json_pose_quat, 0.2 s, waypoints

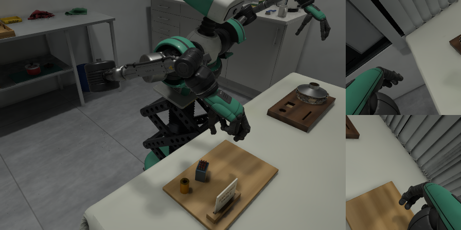R 420 -427 1030, 1 1 -100, 95 32 1, 47, tips 15 16 124, 24 79 125, 6 78 125, -10 41 66, -22 39 59. L 417 416 1099, -1 0 -100, -100 0 1, 96, tips 15 12 123, 21 -106 124, 4 -106 125, -13 -107 122, -28 -104 102. Base. Camera 629 -931 1448, -50 65 -57, 79 62 1
{"right": {"position": [0.420, -0.427, 1.030], "rotation": [0.001, 0.583, 0.812, 0.006], "gripper": 0.047, "thumb": [0.015, 0.016, 0.124], "index": [0.024, 0.079, 0.125], "middle": [0.006, 0.078, 0.125], "ring": [-0.010, 0.041, 0.066], "little": [-0.022, 0.039, 0.059]}, "left": {"position": [0.417, 0.416, 1.099], "rotation": [0.002, 0.707, -0.707, -0.002], "gripper": 0.096, "thumb": [0.015, 0.012, 0.123], "index": [0.021, -0.106, 0.124], "middle": [0.004, -0.106, 0.125], "ring": [-0.013, -0.107, 0.122], "little": [-0.028, -0.104, 0.102]}, "base": [0.000, 0.000, 0.000]}

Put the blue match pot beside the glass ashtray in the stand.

{"right": {"position": [0.411, -0.477, 1.024], "rotation": [0.005, 0.597, 0.802, 0.005], "gripper": 0.046, "index": [0.024, 0.078, 0.125], "middle": [0.006, 0.078, 0.126]}}
